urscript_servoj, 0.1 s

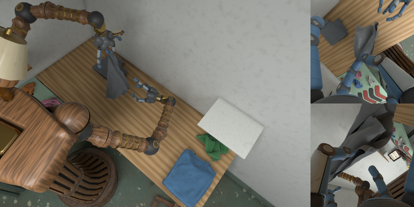R joints 71 51 -91 74 -43 83 -11, 636 -264 1150, -2 99 -12, -100 -2 0, 54, tips 0 -37 179, 146 0 157, 0 37 179, -143 0 160. L joints 17 108 -80 99 -80 92 -12, 629 -92 1489, 17 -5 -99, -11 -99 3, 0, tips 0 3 178, 116 0 177, -3 -15 176, -116 0 177. Torso joints 593. Base. Camera -144 -686 2520, 47 15 -87, 40 -91 6
servoj([1.2373, 0.8986, -1.5933, 1.2850, -0.7463, 1.4445, -0.1883]) # right
rq_move(184) # right
set_thumb([0.000, -0.037, 0.179]) # right
set_index([0.146, 0.000, 0.157]) # right
set_middle([0.000, 0.037, 0.179]) # right
set_ring([-0.143, 0.000, 0.160]) # right
servoj([0.3034, 1.8812, -1.4050, 1.7358, -1.4015, 1.6095, -0.2135]) # left
rq_move(255) # left
set_thumb([0.000, 0.003, 0.178]) # left
set_index([0.116, 0.000, 0.177]) # left
set_middle([-0.003, -0.015, 0.176]) # left
set_ring([-0.116, 0.000, 0.177]) # left
set_torso([0.593])
set_base([0.000, 0.000, 0.0000])

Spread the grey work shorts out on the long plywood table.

set_ring([-0.147, 0.000, 0.156]) # right
servoj([0.3034, 1.8822, -1.4042, 1.7361, -1.4012, 1.6101, -0.2134]) # left
set_thumb([0.000, -0.026, 0.155]) # left
set_middle([0.000, 0.023, 0.147]) # left
set_ring([-0.115, 0.000, 0.177]) # left
set_base([0.000, 0.000, 0.0004])
